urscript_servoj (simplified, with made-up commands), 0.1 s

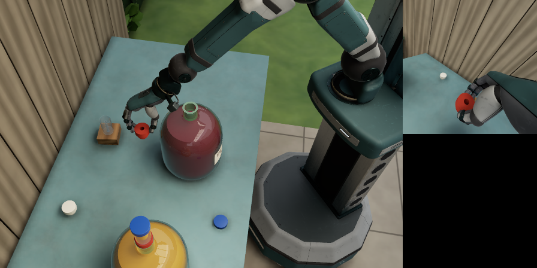R joints 20 32 103 4 21, 648 -184 252, 14 18 -97, 80 -60 1, 35, tips 15 21 124, 24 72 125, 7 70 125. Torso joints 629. Base. Camera 822 515 1202, -27 -51 -81, -89 46 0
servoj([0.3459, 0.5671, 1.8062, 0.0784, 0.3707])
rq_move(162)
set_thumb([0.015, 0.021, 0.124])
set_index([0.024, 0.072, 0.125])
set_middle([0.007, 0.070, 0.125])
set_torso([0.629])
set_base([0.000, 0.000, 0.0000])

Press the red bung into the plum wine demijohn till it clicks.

servoj([0.3722, 0.4158, 1.9264, 0.1097, 0.3705])
rq_move(202)
set_thumb([0.017, 0.040, 0.119])
set_index([0.023, 0.062, 0.123])
set_middle([0.006, 0.061, 0.123])
